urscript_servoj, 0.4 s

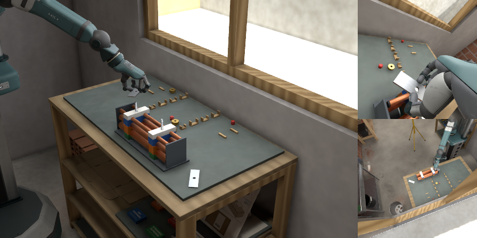R joints -45 43 79 21 10, 535 511 175, -6 8 -99, 79 61 0, 15, tips 17 26 107, 18 66 108, 6 45 63. Torso joints 611. Base. Camera 1824 -207 853, -72 51 -47, 58 81 -1
servoj([-0.7921, 0.7505, 1.3776, 0.3608, 0.1743])
rq_move(216)
set_thumb([0.017, 0.026, 0.107])
set_index([0.018, 0.066, 0.108])
set_middle([0.006, 0.045, 0.063])
set_torso([0.611])
set_base([0.000, 0.000, 0.0000])

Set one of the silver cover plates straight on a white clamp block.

servoj([-0.7307, 0.7780, 1.3283, 0.3828, 0.1718])
rq_move(255)
set_thumb([0.018, 0.033, 0.104])
set_index([0.019, 0.058, 0.105])
set_middle([0.006, 0.044, 0.063])
set_base([0.000, 0.000, -0.0002])
